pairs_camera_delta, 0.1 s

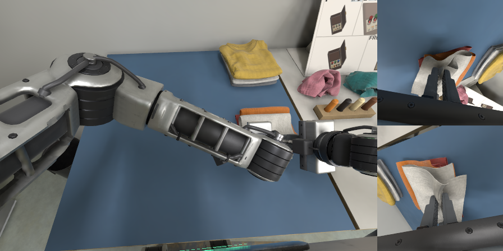R 263 42 501, -18 -2 98, 5 100 3, 10. L 181 43 500, 26 -4 96, -5 -100 -3, 10. Base. Head -5 55. Camera 546, 0 -57 -82

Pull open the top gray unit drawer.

R: position x=+0 y=-4 z=-1 rotation rx=-0.7 ry=-0.1 rz=-0.2 grip=+5 | L: position x=+0 y=-4 z=-1 rotation rx=-0.7 ry=+0.0 rz=+0.0 grip=+4 | base forward=+0 left=+0 turn_left=+0.0
